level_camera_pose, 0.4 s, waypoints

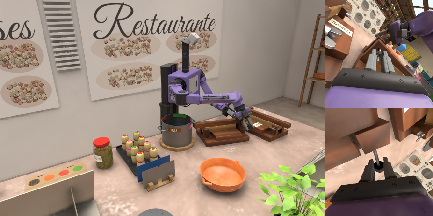R 537 639 1245, 42 85 -31, 91 -37 19, 27. L 498 637 1436, 19 0 -98, -80 -58 -16, 18. Base. Camera 752, -1 37 93, 100 3 0
R634660561542585469591463519027 L624659609519500402420442484018 B500500500

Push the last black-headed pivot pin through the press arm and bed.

R634660564542585469591463519000 L624659609519500402420442484000
